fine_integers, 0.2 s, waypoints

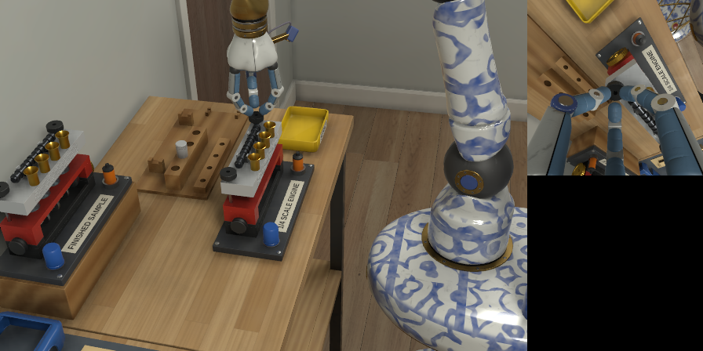R 461 -56 166, 0 0 -100, -39 92 0, 13, tips 0 -15 147, 13 7 147, -12 7 146. Base. Camera 105 1057 872, 24 -77 -60, -96 -26 -5
46136,-5629,16580,-6246,30776,-70,1324,0,-1471,14683,1341,721,14709,-1222,665,14617,0,0,0

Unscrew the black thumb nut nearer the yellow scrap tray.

46138,-5625,16558,1933,31356,-74,1301,0,-1510,14688,1257,718,14668,-1192,612,14635,-7,9,1
